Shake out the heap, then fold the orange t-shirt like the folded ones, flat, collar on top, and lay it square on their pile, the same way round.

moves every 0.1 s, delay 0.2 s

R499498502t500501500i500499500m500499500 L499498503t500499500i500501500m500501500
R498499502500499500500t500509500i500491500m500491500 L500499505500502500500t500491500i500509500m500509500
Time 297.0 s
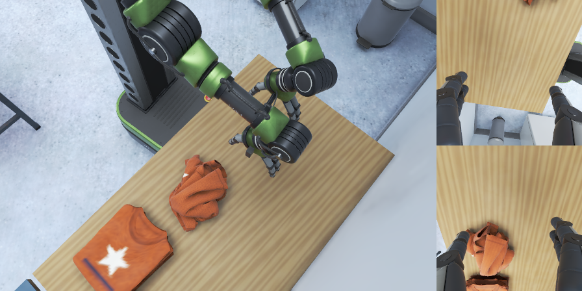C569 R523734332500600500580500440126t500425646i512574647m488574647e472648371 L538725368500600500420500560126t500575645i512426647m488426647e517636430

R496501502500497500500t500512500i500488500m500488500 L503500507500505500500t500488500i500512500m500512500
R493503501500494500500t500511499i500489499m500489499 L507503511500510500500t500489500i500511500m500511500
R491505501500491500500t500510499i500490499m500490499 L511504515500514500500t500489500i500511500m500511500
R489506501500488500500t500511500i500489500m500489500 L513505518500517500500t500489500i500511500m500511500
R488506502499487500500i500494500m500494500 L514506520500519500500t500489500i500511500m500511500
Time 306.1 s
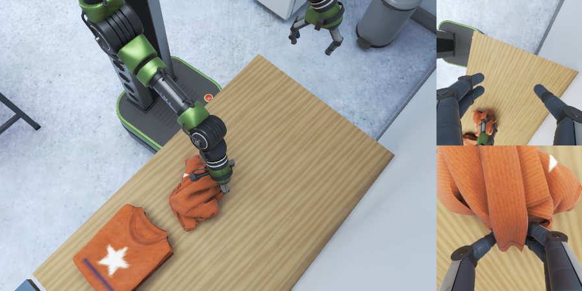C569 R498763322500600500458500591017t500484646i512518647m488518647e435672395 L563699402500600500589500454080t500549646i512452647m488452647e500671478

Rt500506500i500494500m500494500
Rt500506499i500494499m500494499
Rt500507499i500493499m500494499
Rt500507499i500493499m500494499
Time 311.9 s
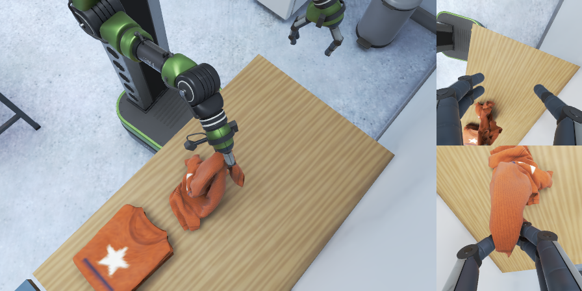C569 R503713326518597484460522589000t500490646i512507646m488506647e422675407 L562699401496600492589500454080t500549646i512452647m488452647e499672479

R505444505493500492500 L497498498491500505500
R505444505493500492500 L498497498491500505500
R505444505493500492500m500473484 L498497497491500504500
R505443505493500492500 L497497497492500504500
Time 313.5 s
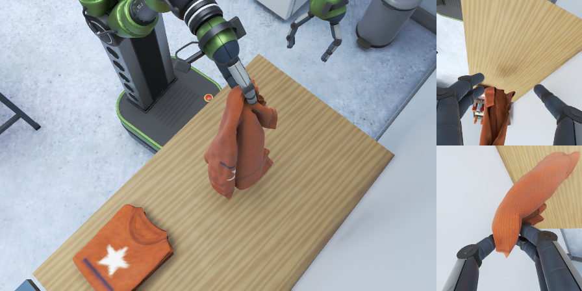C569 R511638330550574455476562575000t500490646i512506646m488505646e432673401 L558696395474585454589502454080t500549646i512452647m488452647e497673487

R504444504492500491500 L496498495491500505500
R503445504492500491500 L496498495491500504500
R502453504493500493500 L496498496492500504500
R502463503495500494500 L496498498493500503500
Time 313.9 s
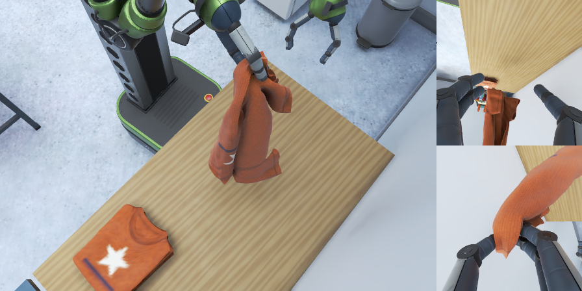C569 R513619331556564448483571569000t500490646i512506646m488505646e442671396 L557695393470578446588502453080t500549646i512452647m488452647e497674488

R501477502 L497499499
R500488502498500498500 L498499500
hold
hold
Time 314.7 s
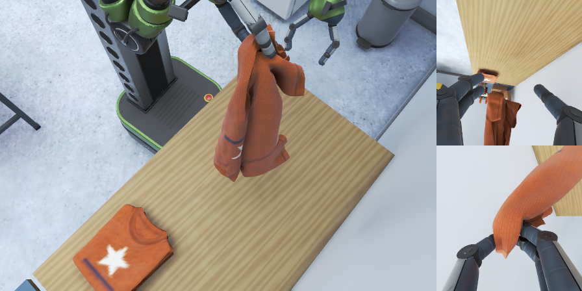C569 R514607332560557444487576564000t500490646i512506646m488505646e450668392 L556695392467573440588502453080t500549646i512452647m488452647e496674489

hold
R499499500
hold
hold
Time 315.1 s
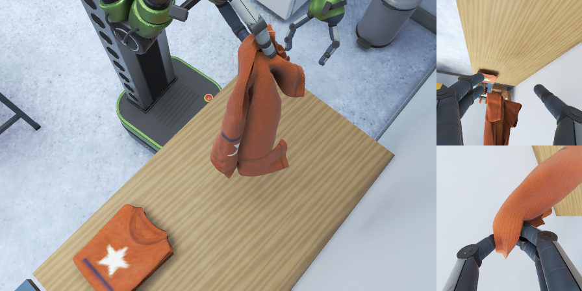C569 R514607332560557444487576564000t500490646i512506646m488505646e450668392 L556695392467573440588502453080t500549646i512452647m488452647e496674489

hold
hold
hold
hold
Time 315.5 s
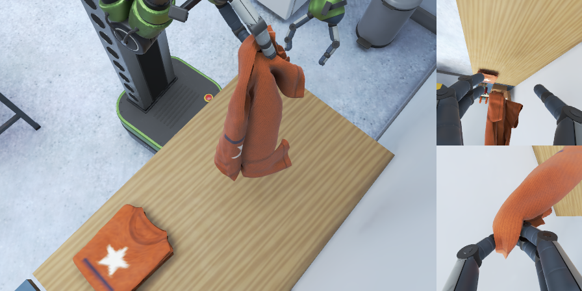C569 R514607331560557445487575564000t500490646i512506646m488505646e450668392 L556695392467573440588502453080t500549646i512452647m488452647e496674489

hold
hold
hold
hold
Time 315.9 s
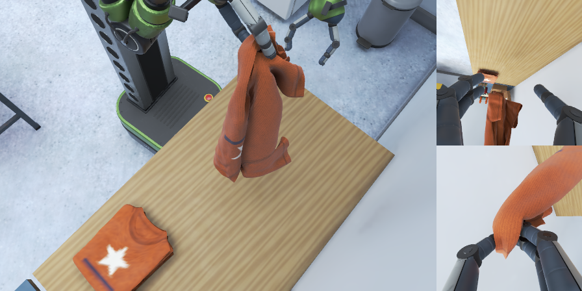C569 R514607331560557444487576564000t500490646i512506646m488505646e450668392 L556695392467573440588502453080t500549646i512452647m488452647e496674489

hold
hold
hold
hold
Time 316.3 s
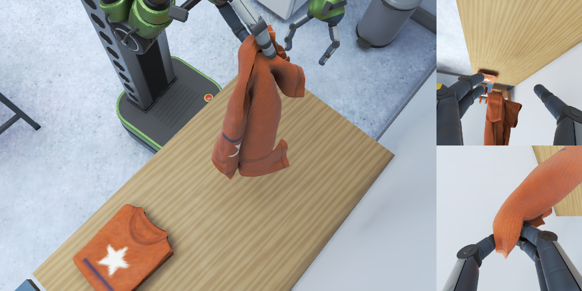C569 R514607331560557444487576564000t500490646i512506646m488505646e450668392 L556695392467573440588502453080t500549646i512452647m488452647e496674489

hold
hold
hold
hold
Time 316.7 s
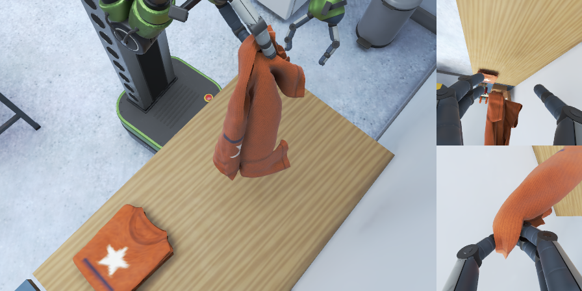C569 R514607331560557444487576564000t500490646i512506646m488505646e450668392 L556695392467573440588502453080t500549646i512452647m488452647e496674489

hold
hold
hold
hold
hold
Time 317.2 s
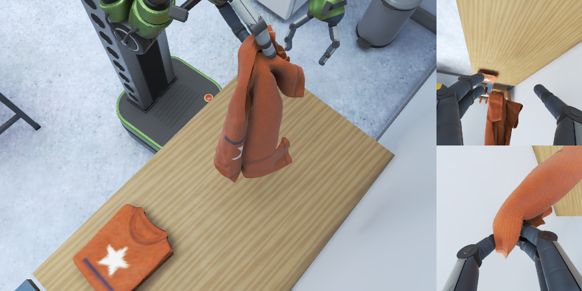C569 R514607331560557444487576564000t500490646i512506646m488505646e450668392 L556695392467573440588502453080t500549646i512452647m488452647e496674489

hold
hold
hold
hold
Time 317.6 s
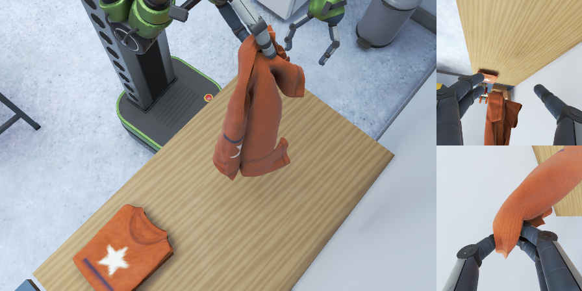C569 R514607331560557444487576564000t500490646i512506646m488505646e450668392 L556695392467573440588502453080t500549646i512452647m488452647e496674489

hold
hold
hold
hold
hold
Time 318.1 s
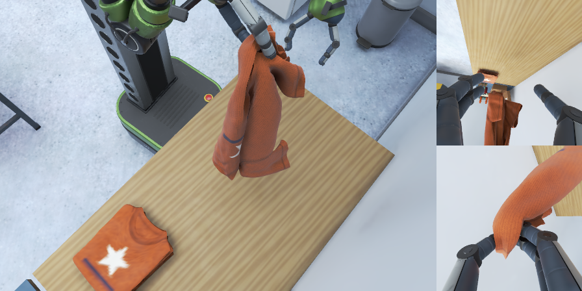C569 R514607331560557444487576564000t500490646i512506646m488505646e450668392 L556695392467573440588502453080t500549646i512452647m488452647e496674489

hold
hold
hold
hold
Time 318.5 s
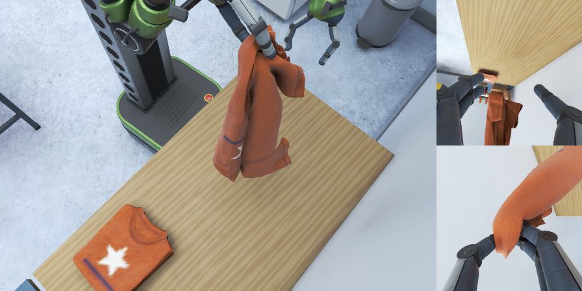C569 R514607331560557444487576564000t500490646i512506646m488505646e450668392 L556695392467573440588502453080t500549646i512452647m488452647e496674489

hold
hold
hold
hold
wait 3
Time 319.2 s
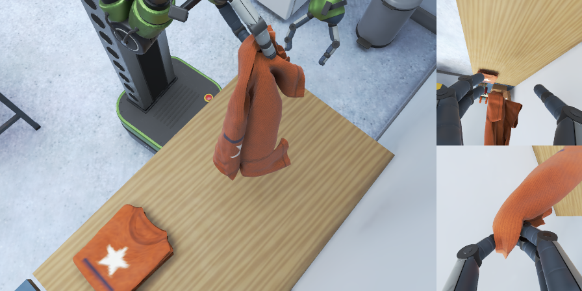C569 R514607331560557444487576564000t500490646i512506646m488505646e450668392 L556695392467573440588502453080t500549646i512452647m488452647e496674489

hold
R497507501
R496516499501500501500
R496528497502500503500
R496537495503500504500
R496544493504500504500
R496546493504500504500
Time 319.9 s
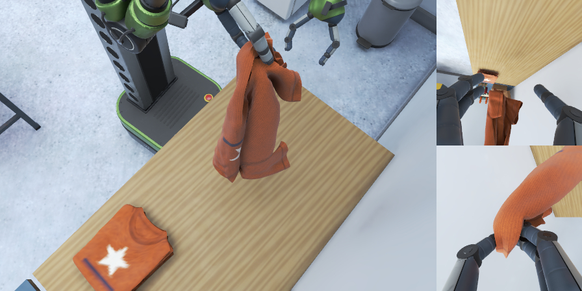C569 R514610331560558445487575565000t500490646i512506646m488505646e446669393 L556695392467573440588502453080t500549646i512452647m488452647e496674489

R496547493504500504500
R496546493504500504500
R496547493504500505500
R497545494504500504500
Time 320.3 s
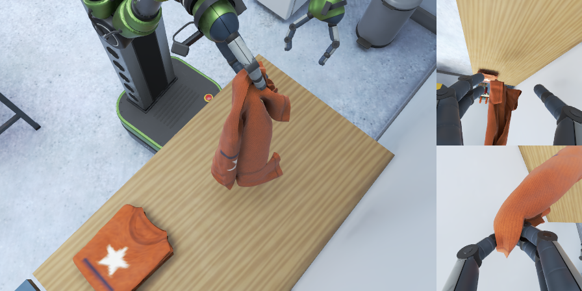C569 R513627328557564448483571568000t500490646i512506646m488505646e436673399 L556695392467573440588502453080t500549646i512452647m488452647e496674489

R497539495503500504500
R497530496502500503500
R498518498
hold
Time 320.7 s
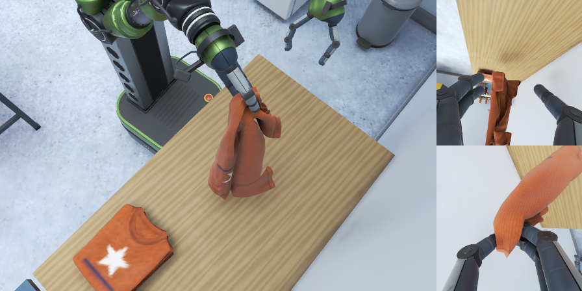C569 R512642326553569451479567572000t500490646i512506646m488505646e428674404 L556695392467573440588502453080t500549646i512452647m488452647e496674489

hold
R499499501500500500500
hold
hold
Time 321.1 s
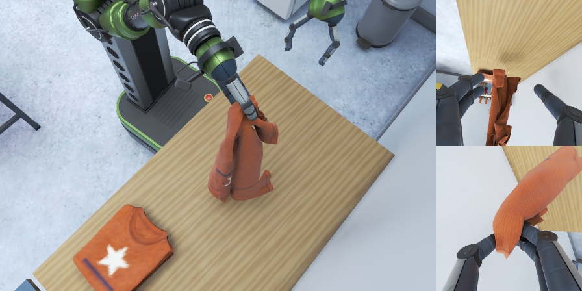C569 R512647325552570452478566572000t500490646i512506646m488505646e426674405 L556695392467573440588502453080t500549646i512452647m488452647e496674489

hold
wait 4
R501499503 L501499503 B500498499
R503499505 L503499505 B500496498
R505500507500499500500 L504499508 B500495498
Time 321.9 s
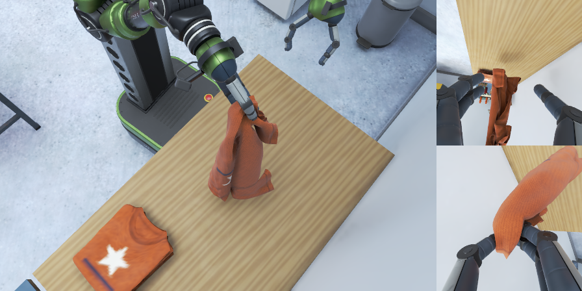C569 R512647325552571452478565572000t500490646i512506646m488505646e426674405 L556695392467573440588502453080t500549646i512452647m488452647e496674489

R506500508 L505499509500499500500 B500493497
R509500511 L507500512 B500491496
R511499513500499500500 L509500514 B500490496
R513499515 L510500517500499500500 B500489496
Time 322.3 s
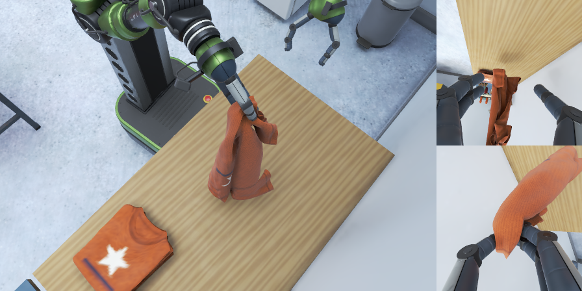C569 R511647325552571452478565572000t500490646i512506646m488505646e425674403 L556694392467573440588501453080t500549646i512452647m488452647e495674488

R515499517500498500500 L512499519500498500500 B499487495
R517499519 L513499521 B499486494
R517499519500498500500 L514499522 B500485493
R518499520 L514499523500498500500 B500485493
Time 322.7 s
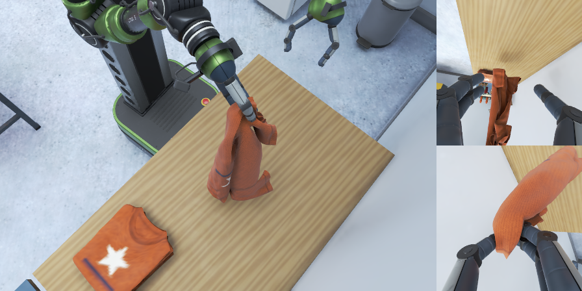C569 R511647325552571452478565573000t500490646i512506646m488505646e422674400 L556695391467573440588502453080t500549646i512452647m488452647e492674484

R520500521500498499500 L516500524 B500484494
R520500522500498500500 L516500525500498500500 B499484494
R520499523500498500500 L516499525 B499483493
R520498523500498500500 L515499525500498500500 B500484493
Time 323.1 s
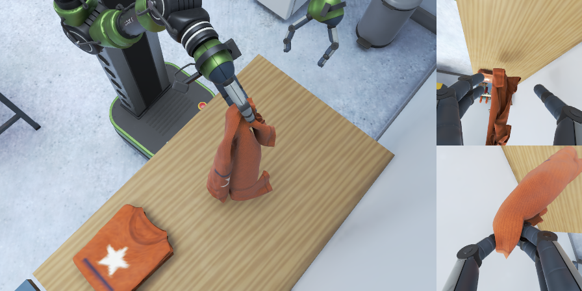C569 R511647324552571452478565573000t500490646i512506646m488505646e419674395 L555695391467573440588502453080t500549646i512452647m488452647e488674479

R519498522500498499500 L515499524 B500484493
R520499521500498500500 L516500524501498500500 B500485493
R519500520500498500500 L516500523 B500485494
R518499520500498500500 L515499522500498500500 B500486494
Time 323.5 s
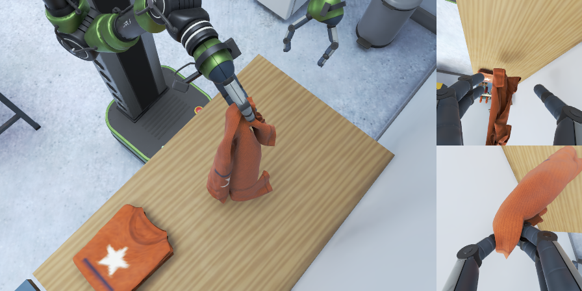C569 R511647324552571452478565572000t500490646i512506646m488505646e416674390 L555694391467572440588502453080t500549646i512452647m488452647e485674474

R516499518 L513499520 B499487494
R514499517 L511499519 B499488495
R512499515500499500500 L510499517500499499500 B500490496
R511499514 L509499515 B500491497
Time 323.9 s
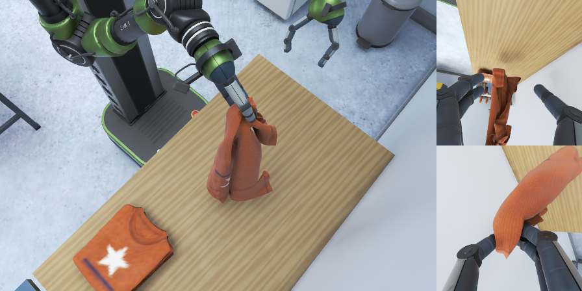C569 R511647324552571452478565573000t500490646i512506646m488505646e414673386 L556695391466572440588502453080t500549646i512452647m488452647e482674469

R510499511500498500500 L508500512500499500500 B500493497
R508499509 L506500509 B500495498
R505499506 L504499507 B500497498
L502499505 B500498499
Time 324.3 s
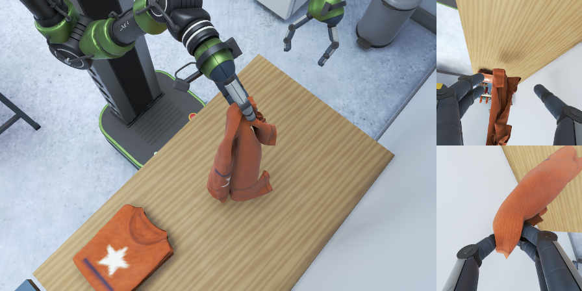C569 R511647325552571452478565573000t500490646i512506646m488505646e413673383 L556695391467573440588501453080t500549646i512452647m488452647e481674465

R500499503
hold
hold
hold
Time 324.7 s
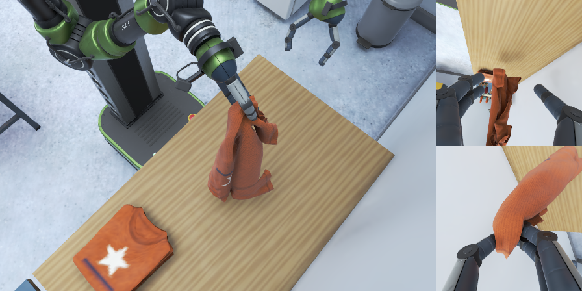C569 R512647325552571452478565572000t500490646i512506646m488505646e413673383 L556695392466573440588502453080t500549646i512452647m488452647e481674465

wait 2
R499499501 L499498500
R500499503500498500500 L500495498499502501500t500492500i500508500m500508500
R502499506500495501500 L501490495499504501500t500497500i500502500m500502500
R505499509501491502500 L503483490498506502500t500485498i500512499m500512499
R508499512501488502500 L504478487497508503500t500496500i500504500m500504500
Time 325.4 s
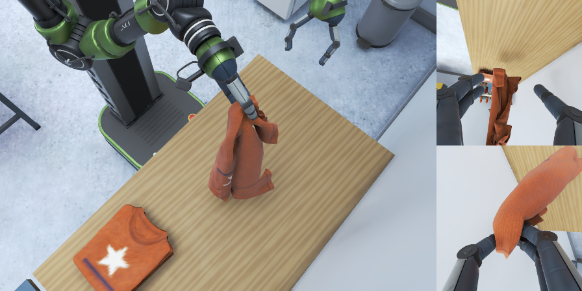C569 R512647326552571453477565572000t500490646i512506646m488505646e413673383 L556694392466572440588502453077t500548646i512454647m488454647e481674464

R510499514501486502500 L506474484496509504500t500497500i500505500m500505500
R510499515501485502500 L506473484495510504500i500501500m500501500
R509499515501485501500 L505472484495510504500
R509499515501485501500 L505472484495509504500
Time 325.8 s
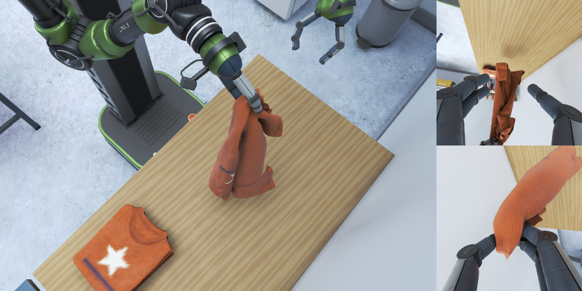C569 R515647329556572460467564570000t500490646i512506646m488505646e413673382 L558688388459569441584503446061t500539646i512461647m488461647e488672462

R509499515501485500500 L505472483495509505500
R509499515501485500500 L505473483494509505500
R510499515501485499500 L506473483494509504500
R510499515500485499500 L506473484494509504500
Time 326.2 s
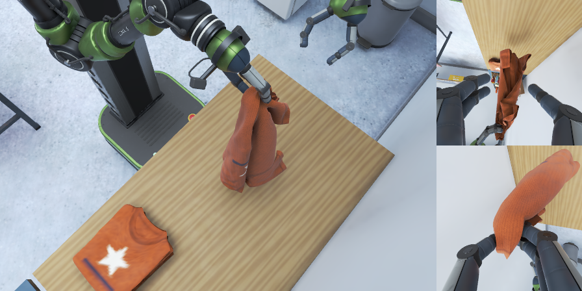C569 R519647334561574471455562564000t500490646i512506646m488505646e414672382 L560679382449564442577504436061t500539646i512462647m488462647e498669457

R510499515500485498500 L506472484494509504500
R509499515500485498500 L505472484493509505500
R509499515500485498500 L505472484493508505500
R509499515500486497500 L505473484493508505500
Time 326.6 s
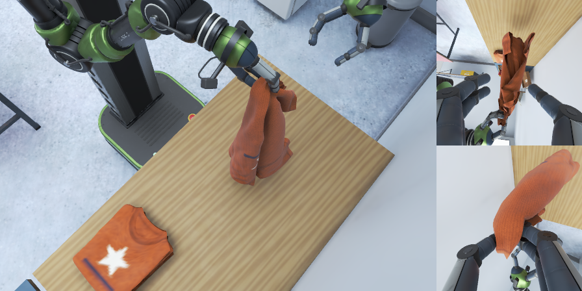C569 R523647340565573482445563555000t500491645i512506646m488505646e414672381 L562670377440557444570503428061t500539646i512462647m488462647e507664453

R508499513500488497500 L504477486494506504500
R506499510499490497500 L503482489495505503500
Rt500534478 L501489494
hold
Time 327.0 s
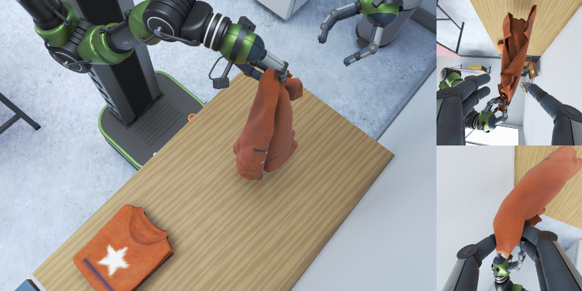C569 R526647345569572492439564546000t500491645i512506646m488505646e413672381 L564661371432549446563501422061t500539646i512462647m488462647e515659449

hold
R498499501 L498498500
hold
hold
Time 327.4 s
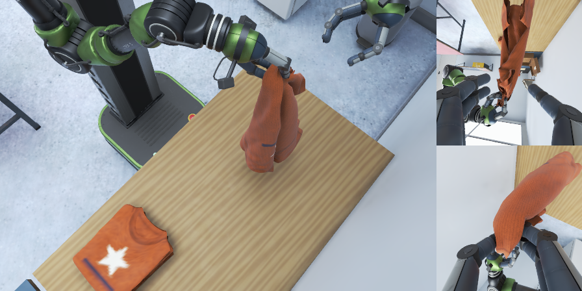C569 R528647346571571496437565542000t500491645i512506646m488505646e413672380 L565659370430547446561500420061t500539646i512462647m488462647e517657448

hold
hold
L498499500
R498499500
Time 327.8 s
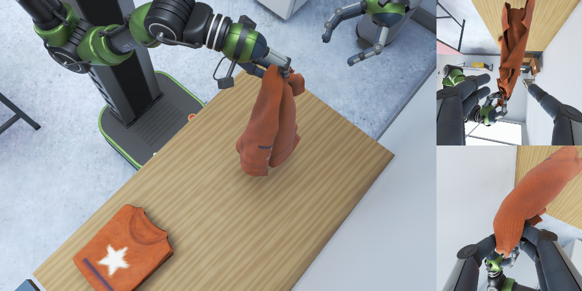C569 R527647346571571496437565542000t500491645i512506646m488505646e413672380 L565658370430546446561500420061t500539646i512462647m488462647e517657448

L497499500
hold
L498499500
hold
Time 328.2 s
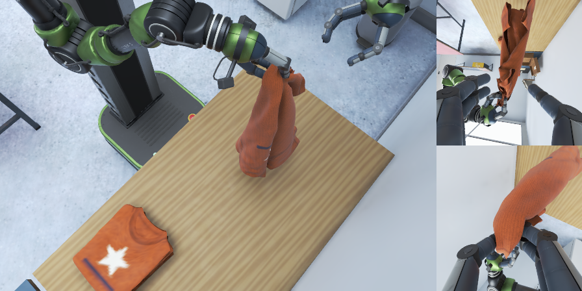C569 R527647346571571496437565542000t500491645i512506646m488505646e413672380 L564658370430547446561500421061t500539646i512462647m488462647e517657448

hold
hold
hold
hold
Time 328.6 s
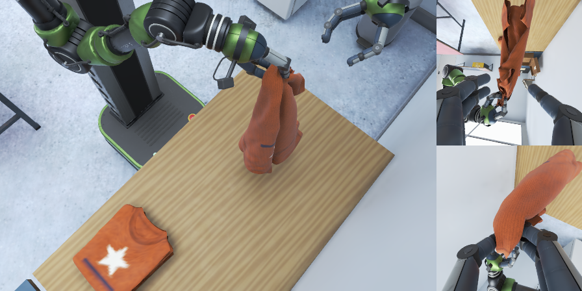C569 R527647346571571496437565542000t500491645i512506646m488505646e413672380 L564658370430547446561500421061t500539646i512462647m488462647e517657448

hold
hold
hold
hold
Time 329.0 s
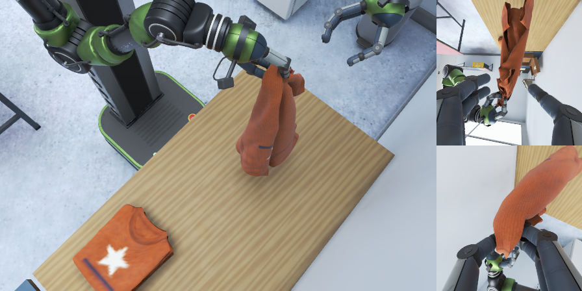C569 R527647346571571496437565542000t500491645i512506646m488505646e413672380 L564658370430547446561500421061t500539646i512462647m488462647e517657448

hold
hold
hold
hold
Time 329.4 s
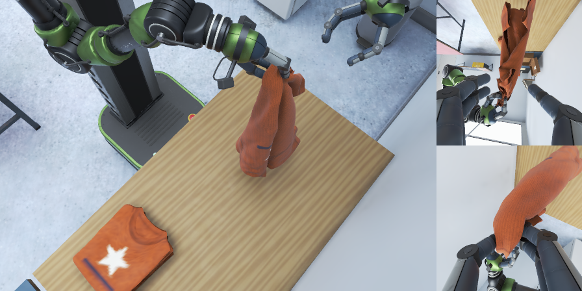C569 R527647346571571496437565542000t500491645i512506646m488505646e413672380 L564658370430547446561500421061t500539646i512462647m488462647e517657448

hold
hold
hold
hold
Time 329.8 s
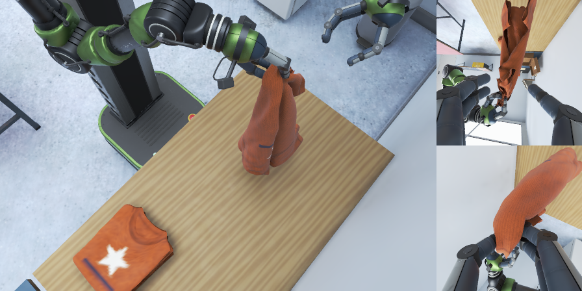C569 R527647346571571496437565542000t500491645i512506646m488505646e413672380 L564658370430547446561500421061t500539646i512462647m488462647e517657448

hold
hold
hold
hold
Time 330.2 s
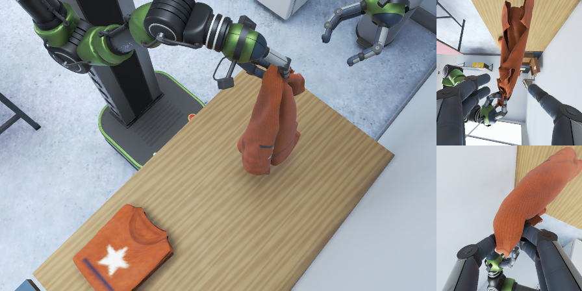C569 R527647346571571496437565542000t500491645i512506646m488505646e413672380 L564658370430547446561500421061t500539646i512462647m488462647e517657448

hold
hold
hold
hold
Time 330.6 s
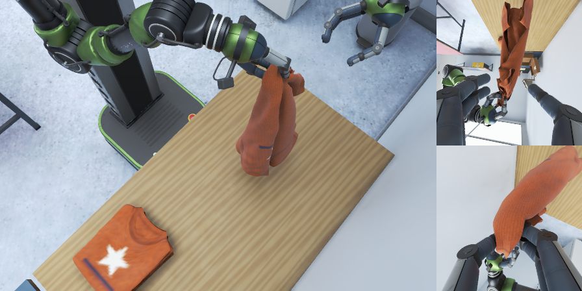C569 R527647346571571496437565542000t500491645i512506646m488505646e413672380 L564658370430547446561500421061t500539646i512462647m488462647e517657448

hold
hold
hold
hold
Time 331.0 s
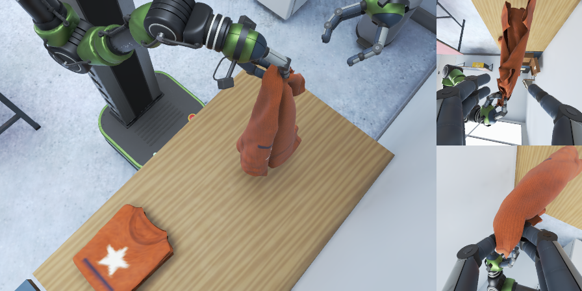C569 R527647346571571496437565542000t500491645i512506646m488505646e413672380 L564658370430547446561500421061t500539646i512462647m488462647e517657448

L498499499t500499500i500501500m500501500
L494501496t500495500i500505500m500505500
L489503492
L482506486t500495499
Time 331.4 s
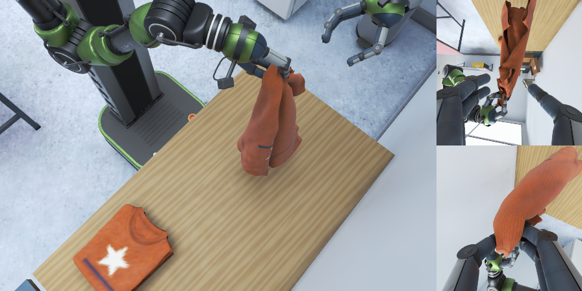C569 R527647346571571496437565542000t500491645i512506646m488505646e413672380 L564658369430547446561500421060t500539646i512462647m488462647e517657448

L477508481t500485497i500511498m500511498
L473510478t500499500i500501500m500501500
L473511477t500503501
L472511477
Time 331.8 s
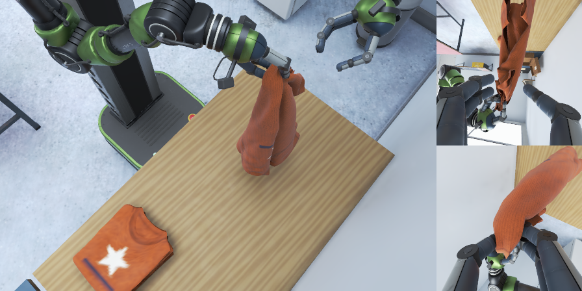C569 R527647346571571496437565542000t500491645i512506646m488505646e413672380 L559661365430546446561500420040t500528644i512471646m488471646e514659447

L473511477
L472511477500499499500
L473511478
L476509481
